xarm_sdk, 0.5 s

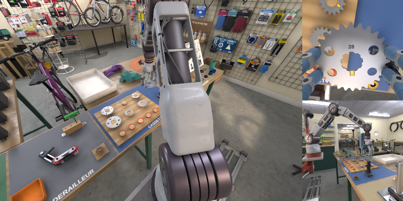R 743 -364 165, 0 0 -100, 17 -99 0, 89, tips 19 -52 147, 18 52 147, -18 52 147, -18 -54 147. Base. Camera 212 132 631, 54 -52 -67, -70 -72 0
arm.set_servo_cartesian([743.0, -364.0, 164.9, -179.7, 0.2, 9.8])
arm.set_gripper_position(597)
arm.move_thumb(18.6, -52.4, 147.3)
arm.move_index(18.4, 52.2, 147.2)
arm.move_middle(-18.4, 52.2, 147.3)
arm.move_ring(-18.4, -54.5, 146.9)
base.move(0.0, 0.0, 0.0)

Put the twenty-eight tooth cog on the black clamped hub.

arm.set_servo_cartesian([699.1, -451.9, 159.6, -179.7, 0.2, 0.5])
arm.set_gripper_position(499)
arm.move_thumb(18.5, -41.0, 147.2)
arm.move_index(18.4, 32.8, 147.0)
arm.move_middle(-18.4, 32.4, 147.0)
arm.move_ring(-18.4, -32.5, 146.9)
